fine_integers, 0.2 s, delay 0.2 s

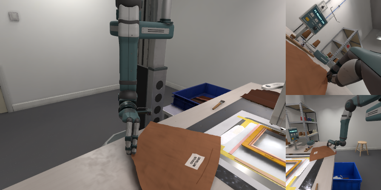R 388 561 816, 37 60 -71, 37 60 71, 0, tips 13 41 124, 18 49 125, 3 47 125. Camera 598 869 1142, -56 -73 -38, -80 59 5
38820,56059,81565,7404,26182,10853,0,1265,4054,12441,1845,4915,12495,344,4654,12491

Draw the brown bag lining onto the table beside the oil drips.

41829,56132,80357,7859,25937,10750,0,1658,5729,11834,1942,3730,11985,421,4240,12272
